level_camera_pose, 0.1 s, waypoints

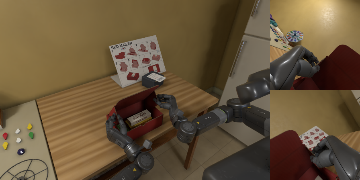R 98 508 649, -80 13 59, 53 -32 79, 0, tips 17 40 124, 20 57 127, 4 52 126, -13 47 121, -28 49 110. L -91 511 528, -11 -18 98, 93 32 16, 0, tips 16 -41 124, 22 -57 126, 4 -55 125, -12 -49 121, -28 -50 109. Base. Camera 1496, -1 57 82, 100 2 0
R524627412420513559553468579000t500500500i500500500m500500500r500500500l500500500 L477628382489482598593532516000t500500500i500500500m500500500r500500500l500500500 B500500500

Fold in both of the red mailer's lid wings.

R524628412420515558552468579001t500499500m500501500r500502500l500502500 L477628382490484598594532515000t501467482i497527486m501512493r501503499l500499501
